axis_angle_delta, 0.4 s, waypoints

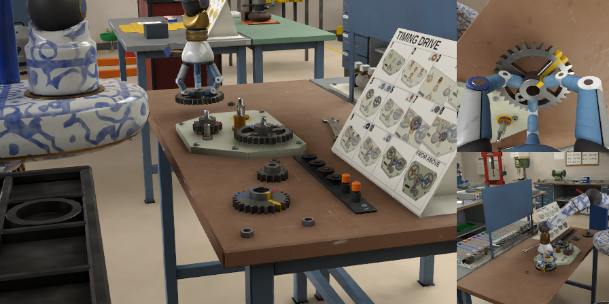R 415 439 53, 0 0 -100, 92 39 0, 35, tips 0 -25 133, 22 13 132, -22 13 132. Base. Camera 72 -1472 452, 21 94 -28, 97 -22 -3

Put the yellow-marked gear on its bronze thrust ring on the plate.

position: 3.1 -6.7 3.6; rotation: 0.00 0.00 1.00 44.9; gripper: 2.1; thumb: 0.0 1.4 -0.8; index: -1.9 -1.1 -1.3; middle: 1.9 -1.1 -1.3
base: 0.0 0.0 0.0
